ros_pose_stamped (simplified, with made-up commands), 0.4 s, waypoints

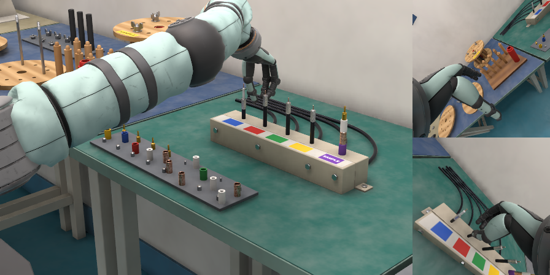R 727 -58 110, 0 0 -100, 100 0 0, 13, tips 12 27 104, 17 54 106, 3 50 104. L 372 466 290, 0 0 -100, -100 0 0, 81, tips 13 10 103, 18 -89 104, 3 -90 105. Base. Camera -185 -946 544, 61 70 -38, 75 -66 -2
right_pose: {position: {x: 0.7273, y: -0.0582, z: 0.1102}, orientation: {x: 0.707, y: 0.707, z: 0.002, w: 0.002}}
right_gripper: {position: 0.0130}
right_thumb: {thumb_x: 0.0118, thumb_y: 0.0267, thumb_z: 0.1040}
right_index: {index_x: 0.0172, index_y: 0.0543, index_z: 0.1056}
right_middle: {middle_x: 0.0035, middle_y: 0.0502, middle_z: 0.1039}
left_pose: {position: {x: 0.3725, y: 0.4664, z: 0.2902}, orientation: {x: 0.707, y: -0.707, z: 0.000, w: 0.001}}
left_gripper: {position: 0.0806}
left_thumb: {thumb_x: 0.0127, thumb_y: 0.0103, thumb_z: 0.1033}
left_index: {index_x: 0.0178, index_y: -0.0890, index_z: 0.1043}
left_middle: {middle_x: 0.0035, middle_y: -0.0895, middle_z: 0.1052}
base: {forward: 0.0000, left: 0.0000, turn_left: 0.000}

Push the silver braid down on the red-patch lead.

right_pose: {position: {x: 0.7280, y: -0.0751, z: 0.1139}, orientation: {x: 0.707, y: 0.707, z: -0.001, w: -0.001}}
right_gripper: {position: 0.0157}
right_thumb: {thumb_x: 0.0119, thumb_y: 0.0254, thumb_z: 0.1040}
right_index: {index_x: 0.0172, index_y: 0.0540, index_z: 0.1050}
right_middle: {middle_x: 0.0035, middle_y: 0.0539, middle_z: 0.1048}
left_pose: {position: {x: 0.3730, y: 0.4665, z: 0.2900}, orientation: {x: 0.707, y: -0.707, z: 0.000, w: 0.001}}
base: {forward: 0.0001, left: -0.0004, turn_left: 0.000}
